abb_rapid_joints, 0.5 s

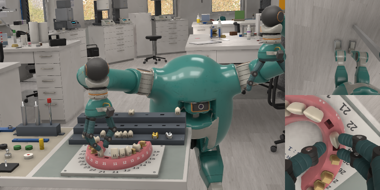R joints 124 69 -71 54 93 -103 69, 649 -380 83, 3 -1 -100, 57 -82 3, 15, tips 0 -17 146, 12 16 147, -12 13 146. L joints 140 70 -67 89 -66 115 -32, 499 199 208, 0 0 -100, 0 -100 0, 126, tips 0 75 145, 12 -74 147, -12 -74 147. Torso joints 315. Base. Camera 1867 -270 510, -97 2 -22, 3 100 -4
T_ROB_R: MoveAbsJ [123.9,69.0,-71.5,54.5,92.8,-103.2,69.2], vmax, fine, tool0;
T_ROB_R: g_MoveTo 14.7;
T_ROB_R: Set_thumb [0.0,-17.3,146.1];
T_ROB_R: Set_index [11.5,15.7,147.0];
T_ROB_R: Set_middle [-11.5,13.4,146.5];
T_ROB_L: MoveAbsJ [139.7,69.7,-67.0,89.3,-66.2,115.3,-31.9], vmax, fine, tool0;
T_ROB_L: g_MoveTo 126.1;
T_ROB_L: Set_thumb [0.0,75.1,145.4];
T_ROB_L: Set_index [11.5,-74.0,146.6];
T_ROB_L: Set_middle [-11.5,-74.0,146.6];
Set_torso [315.2];
Set_base [0.0,0.0,0.0];

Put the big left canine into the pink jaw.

T_ROB_R: MoveAbsJ [127.1,79.6,-69.6,87.3,103.2,-105.9,86.0], vmax, fine, tool0;
T_ROB_R: g_MoveTo 25.4;
T_ROB_R: Set_thumb [0.0,-22.3,146.0];
T_ROB_R: Set_index [11.5,20.4,147.0];
T_ROB_R: Set_middle [-11.5,20.2,146.5];
T_ROB_L: MoveAbsJ [139.9,69.7,-67.0,89.2,-66.2,115.4,-31.9], vmax, fine, tool0;
Set_base [0.0,0.2,0.0];
